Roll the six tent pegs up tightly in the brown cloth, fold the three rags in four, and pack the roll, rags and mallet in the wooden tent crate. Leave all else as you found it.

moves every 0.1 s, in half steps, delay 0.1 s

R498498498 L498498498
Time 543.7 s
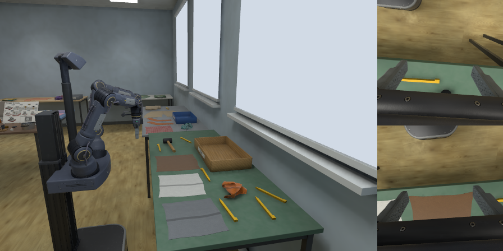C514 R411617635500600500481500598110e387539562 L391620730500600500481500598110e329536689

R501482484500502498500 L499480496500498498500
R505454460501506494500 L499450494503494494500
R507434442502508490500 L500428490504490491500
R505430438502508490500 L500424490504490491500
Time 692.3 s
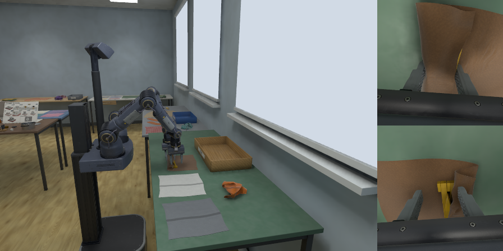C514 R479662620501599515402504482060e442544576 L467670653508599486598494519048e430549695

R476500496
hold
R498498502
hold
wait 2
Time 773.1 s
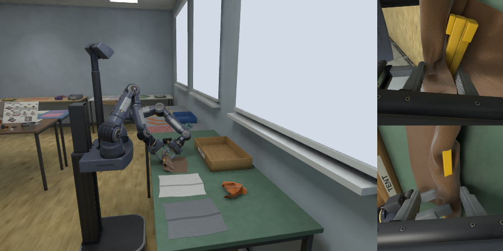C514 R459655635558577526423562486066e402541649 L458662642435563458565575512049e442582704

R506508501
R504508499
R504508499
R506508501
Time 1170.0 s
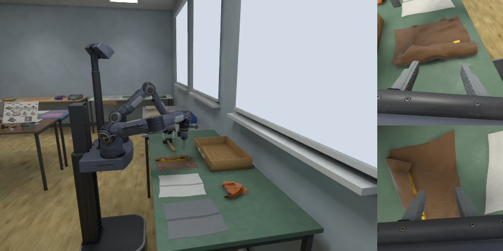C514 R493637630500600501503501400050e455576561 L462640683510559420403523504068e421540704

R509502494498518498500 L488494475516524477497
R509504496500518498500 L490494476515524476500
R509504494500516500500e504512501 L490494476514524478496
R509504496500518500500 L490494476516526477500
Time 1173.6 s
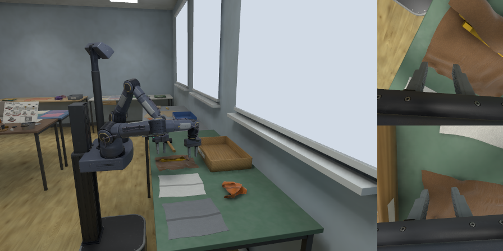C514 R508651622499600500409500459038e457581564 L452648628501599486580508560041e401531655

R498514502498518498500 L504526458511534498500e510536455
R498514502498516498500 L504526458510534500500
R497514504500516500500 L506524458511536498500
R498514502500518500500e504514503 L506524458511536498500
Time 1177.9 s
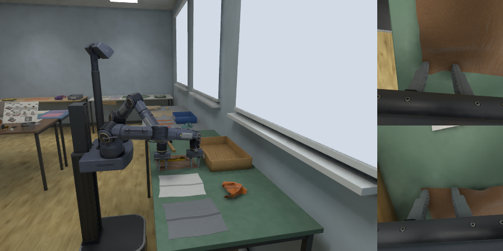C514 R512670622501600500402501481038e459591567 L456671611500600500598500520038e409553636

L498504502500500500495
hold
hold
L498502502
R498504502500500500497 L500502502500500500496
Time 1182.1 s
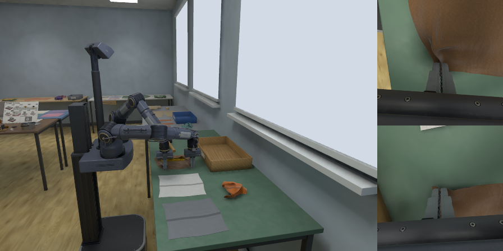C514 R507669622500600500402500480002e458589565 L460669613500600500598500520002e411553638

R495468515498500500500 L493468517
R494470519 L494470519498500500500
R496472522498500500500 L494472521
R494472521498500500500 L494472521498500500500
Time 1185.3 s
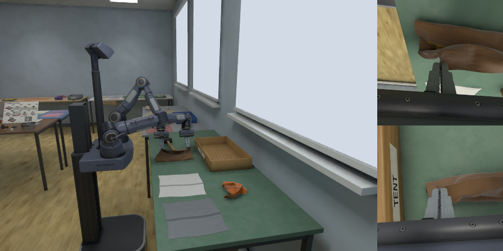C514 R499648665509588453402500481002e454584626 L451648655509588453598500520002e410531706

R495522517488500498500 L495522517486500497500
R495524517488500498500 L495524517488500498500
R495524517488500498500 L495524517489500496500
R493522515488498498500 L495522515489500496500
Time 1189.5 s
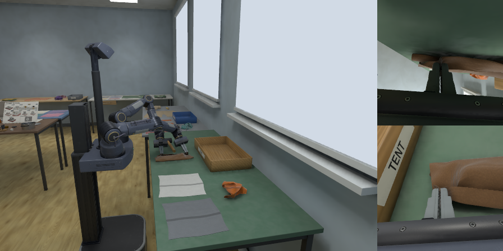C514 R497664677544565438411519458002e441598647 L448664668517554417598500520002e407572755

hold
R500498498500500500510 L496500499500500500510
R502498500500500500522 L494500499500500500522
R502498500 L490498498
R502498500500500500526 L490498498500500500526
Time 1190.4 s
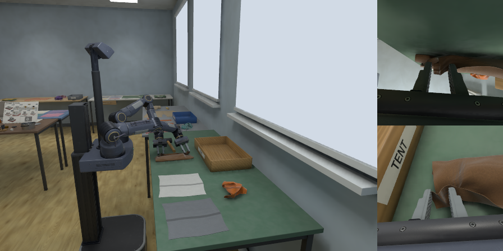C514 R498664678543565438411519458028e439599648 L447664669517554417598500520028e406572756

R492488519516500503500 L494494519
R492484523520500504500 L493490525
R490476523522500504500 L493486525
R489472516520500504500e520472479 L494482523
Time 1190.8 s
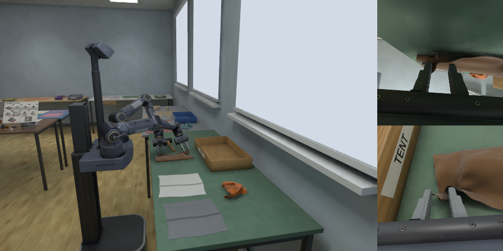C514 R497662683542572445411522460028e441595647 L446663673517554417598500520028e403570757

R492480509514500503500 L494488513
R496492501
hold
hold
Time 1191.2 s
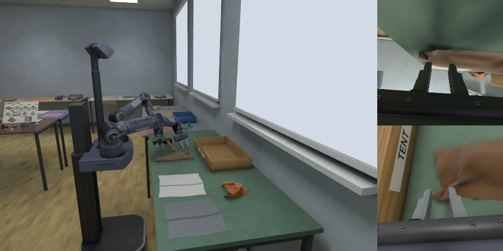C514 R495658685541578453410524463028e444590643 L445661677517554417598500520028e401567757

hold
hold
L501498496
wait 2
L498498498
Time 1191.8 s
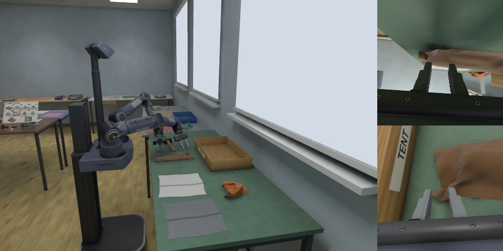C514 R495658685541578453410524463028e444590643 L445661676517554417598500520028e401567757

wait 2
R492486486504488509503 L497490504506500501503
R487472473509476516505 L496482509510500502505
R484464465513472519500 L498478510512500502500
R480466466512472521508 L498480512510500502503
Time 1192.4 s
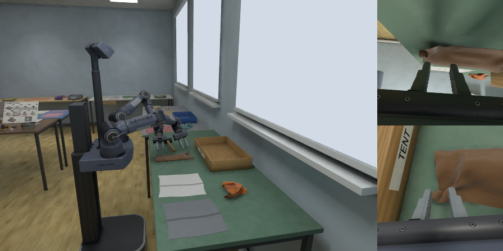C514 R494655682540583460414520454032e448584636 L445659678516558420598500520033e401563755

R479466468512472521500 L497480514510500502500
R481466470513472519503 L498480512512500502500
R479466468513474519500 L498480510512500502500
R479466468513472519504e516480422 L500480512510500502505
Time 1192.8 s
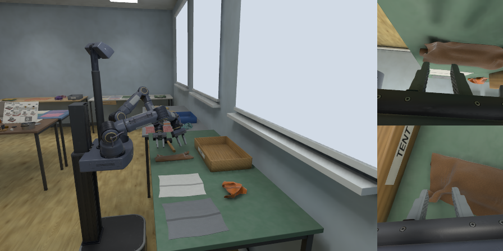C514 R490648676534591476423513438039e455573618 L445654681515564425598500520036e399554751

R483472472509470518500 L500480512510500502500
R484478479505470515506 L498480512512500502500
R485484483501468514500 L500480510510500502500
R486486485500466512505 L502480509510500502505
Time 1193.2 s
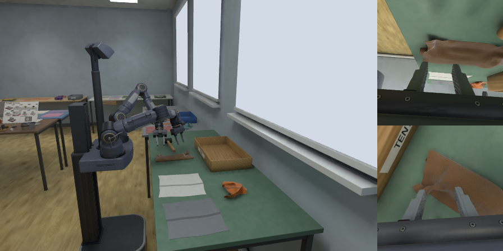C514 R486642671527596489437508423049e457569603 L445650684514570430598500520041e397546746

R486488485500466512500 L504480509510500502500
R487486483500466512505 L504478509510500502503
R484486485500466512500e505506472 L506478509510500502500
R484486485500466512505 L506478511510500502503
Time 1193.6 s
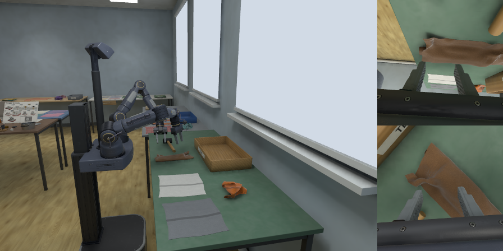C514 R484640668520598494458503409059e457568596 L446646686513575435598500520049e395540741

R486488485500466512500 L504480511510500502500
R486488485500466510505 L504480509510500502503
R484486485500466510500 L504478509510500502500
R485486483500466512506 L504478509510500502503
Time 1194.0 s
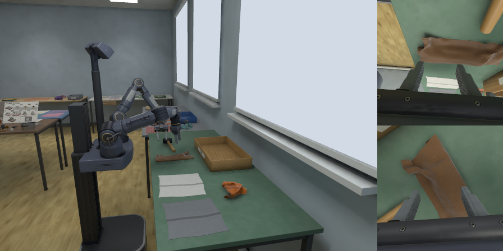C514 R481637665513599498482501402069e458569591 L448642688512580441598500520055e393535736

R485486483500466512500 L504478511510500502500
R485486483498466512505e503512484 L504480509508500501500
R484486485498466512500 L504480511508500501500
R486488485500468510500 L504480509510500502500
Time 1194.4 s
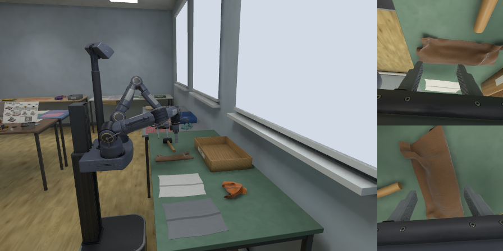C514 R478634662504600500508499400080e458569586 L449638691511583446598500520058e391531732

R492492490501480506500 L503486505
L500494500502500500503
hold
R498498500
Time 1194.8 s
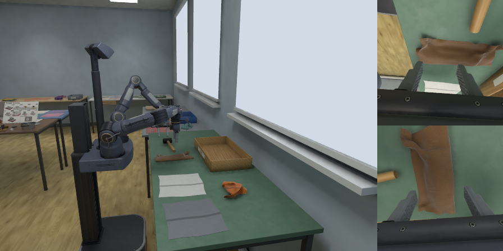C514 R477633660500600500520500402080e458570584 L450636692511585449598500520058e390529730

hold
hold
hold
R493522495
R487544492
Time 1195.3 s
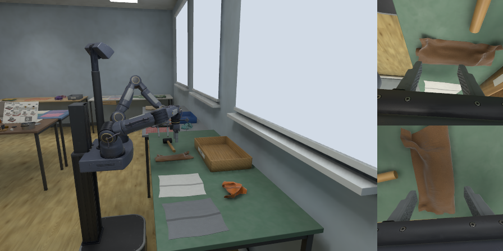C514 R477633660500600500520500402080e458570584 L450636692511585449598500520061e390529730

R484556487
R484552489500500500503e508528489
R484552489
R484552489
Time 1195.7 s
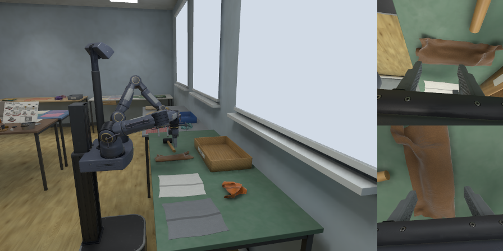C514 R474644659500600500520500402080e459574582 L450636692511585449598500520061e390529730

R486554489
R488552490
R491554492500502500500e506532499
R496550497e506532501
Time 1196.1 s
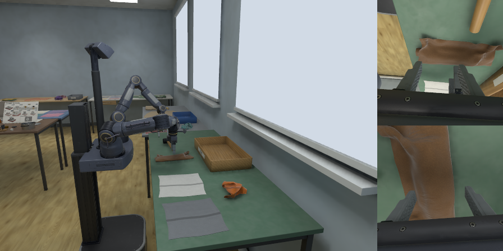C514 R471655657500600500520500402083e460579581 L450636692511585449598500520061e390529730

R498530500e504520503
R498510500
hold
hold
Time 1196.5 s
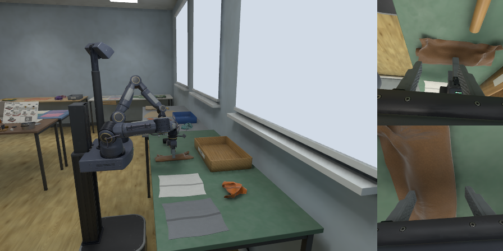C514 R471663656500600500519500402083e461584582 L450636692511585449598500520061e390529730

hold
R500504498
R500508498
R498510498
R498510498502498498500
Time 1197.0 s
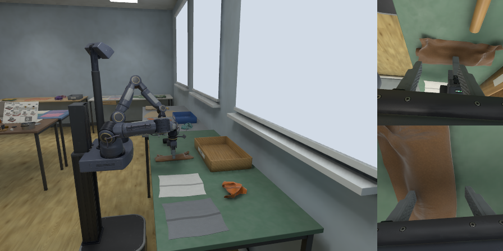C514 R471664656500600500519500402083e461584582 L450636692511585449598500520061e390529730

R498510498
R498510498
R498508500
R498508500500500500496
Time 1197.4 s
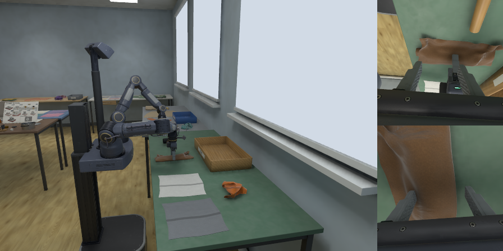C514 R471666656500600501520501402083e461585581 L450636692511585449598500520061e390529730

R498508498
R498506498
R498506498
R500504498500500500496
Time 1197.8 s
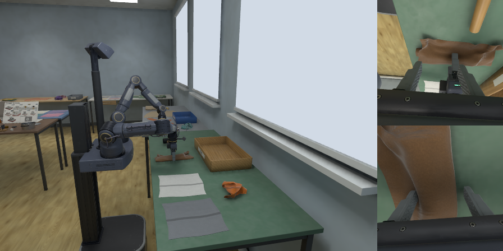C514 R471668656500600501520500402079e461586581 L450636692511585449598500520061e390529730

R501504496
R499502496500500500496
R498502498
R498502498500500500497
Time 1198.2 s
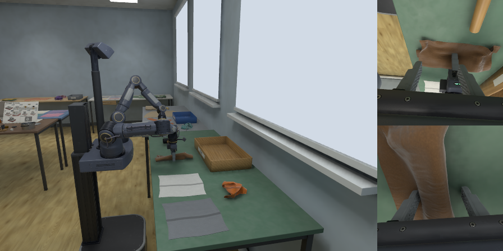C514 R471669655500600500520500402071e462587581 L450636692511585449598500520061e390529730

hold
hold
R498500498500500500496
hold
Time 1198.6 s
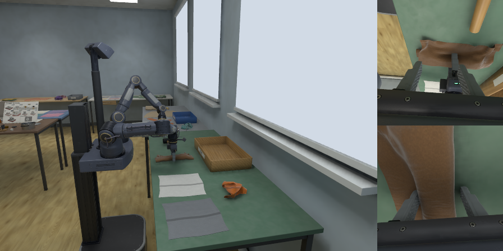C514 R471669655500600500520500402064e462587581 L450636692511585449598500520061e390529730

R498500498500500500496
hold
hold
hold
R498500500500500500496
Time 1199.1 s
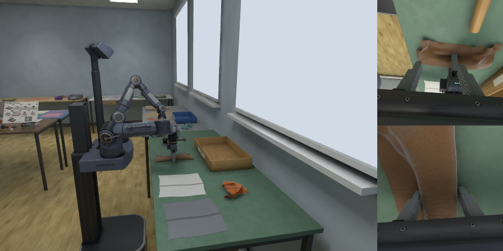C514 R471670655500600500520501402060e462587581 L450636692511585449598500520061e390529730

hold
R498498498500500500497
R498498498
hold
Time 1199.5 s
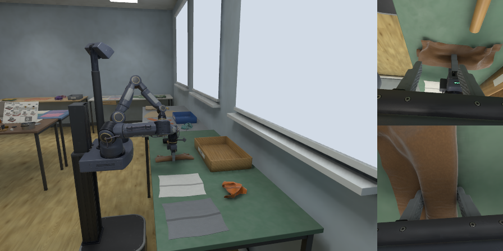C514 R471670655500600500520501402054e462587581 L450636692511585449598500520061e390529730

hold
R498498500500500498497
R498498500500500498497
hold
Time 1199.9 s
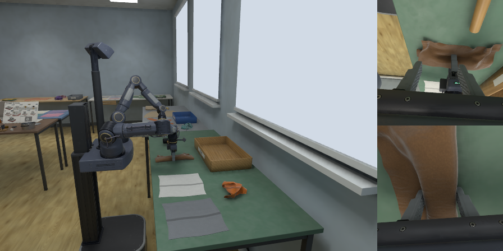C514 R471670655500600501520501402051e462587581 L450636692511585449598500520061e390529730

hold
R498500498500500500496
hold
R498498498500500500496
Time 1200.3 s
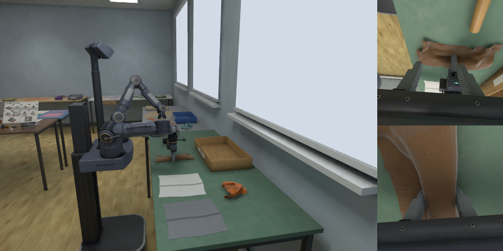C514 R471670655500600501520500402047e462587581 L450636692511585449598500520061e390529730

hold
R500498500500500500496
hold
hold
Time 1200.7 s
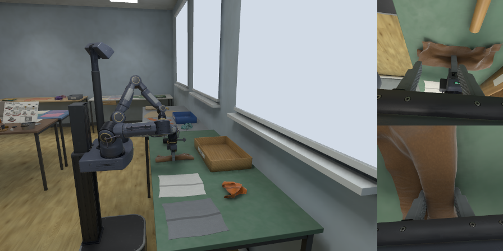C514 R471670655500600500520500402042e462587581 L450636692511585449598500520061e390529730

hold
R498498500500500500496
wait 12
R498496500500500500505
R498494500
R498492500
R498490500
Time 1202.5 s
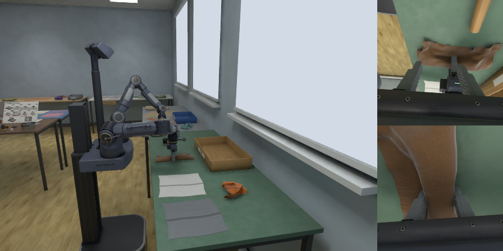C514 R471669655500600500520500402042e462587581 L450636692511585449598500520061e390529730

R498490500
R498490498e500504498
R501488496
R499488494
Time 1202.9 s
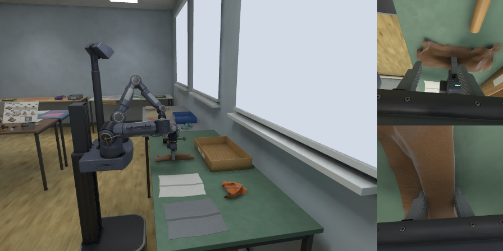C514 R471668656500600500520500402042e461586581 L450636692511585449598500520061e390529730

R499486494
R499486494
R499486494
R499486494
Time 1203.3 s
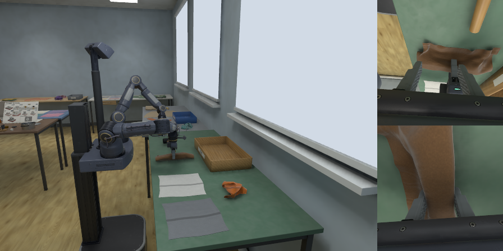C514 R472665655500600500520500402042e461585580 L450636692511585449598500520061e390529730

hold
hold
hold
hold
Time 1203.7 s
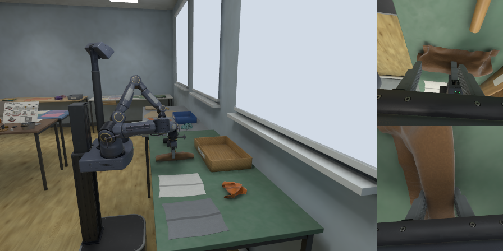C514 R472664654500600500520500402042e461584579 L450636692511585449598500520061e390529730

hold
hold
hold
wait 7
R499490492
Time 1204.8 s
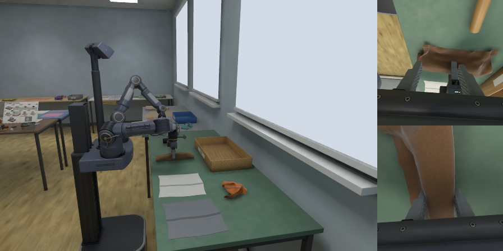C514 R472664654500600500520500402042e461584579 L450636692511585449598500520061e390529730

R501484484
R502480478
R502482478
R502482480
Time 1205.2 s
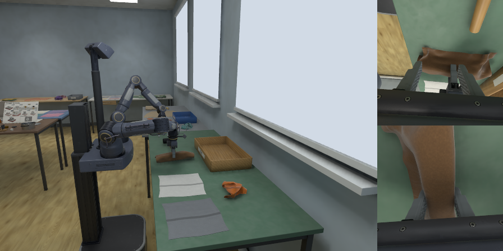C514 R472662651500600500520500402042e460582576 L450636692511585449598500520061e390529730

R502482480
R502480480498500500500
R502480480
R502484478e495498481
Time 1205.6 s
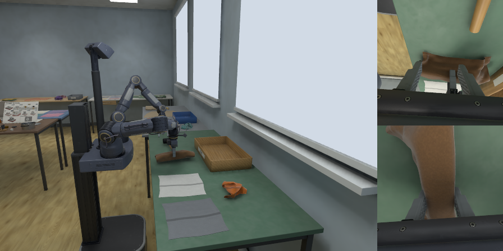C514 R473658647500600500520500402042e459579573 L450636692511585449598500520061e390529730

R502486476
R502486476
R502486476
R504486476
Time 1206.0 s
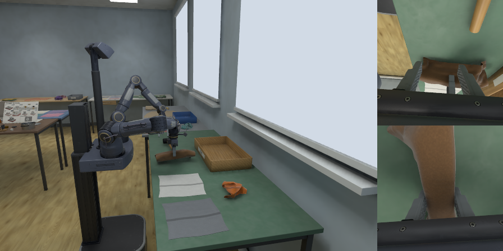C514 R474655642500600500520500402042e458578568 L450636692511585449598500520061e390529730

R504486478
R502486478
R502486476
R502486476
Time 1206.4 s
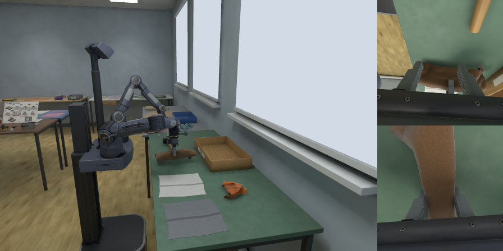C514 R475653638500600500520500402042e456576564 L450636692511585449598500520061e390529730

R502488478
R501492486
hold
hold
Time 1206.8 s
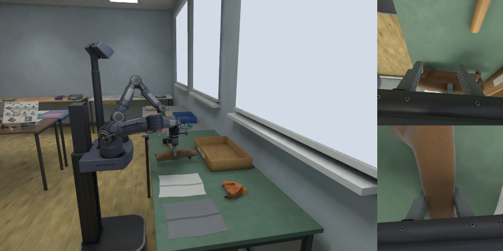C514 R476651634500600500520500402042e454574561 L450636692511585449598500520061e390529730

hold
hold
hold
hold
